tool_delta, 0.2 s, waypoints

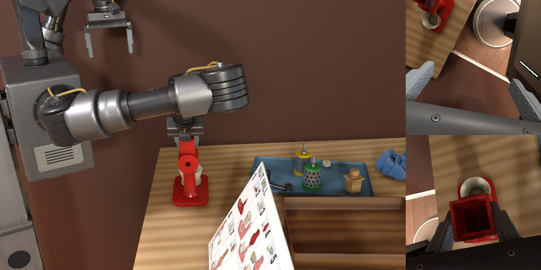R -76 561 1250, 0 81 58, 100 0 0, 48. L -295 260 1287, 0 100 -1, -96 0 -29, 110. Base. Camera 769, -2 40 92, 100 4 0

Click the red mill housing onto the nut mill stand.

R498500503501498500490 L499497500500500500500 B500500500
